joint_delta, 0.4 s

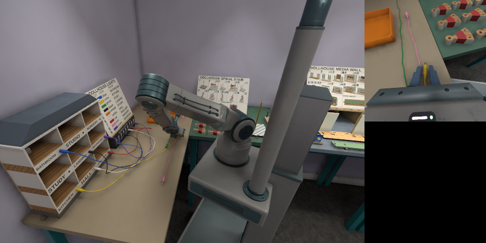R joints -51 60 -52 135 -21 3 116, 427 -126 819, 13 -68 -72, -98 -19 0, 19. Torso joints 516. Base. Camera -57 652 1426, 45 -75 -49, -86 -52 2

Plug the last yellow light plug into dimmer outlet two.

R500500500500500500500481 B500500500
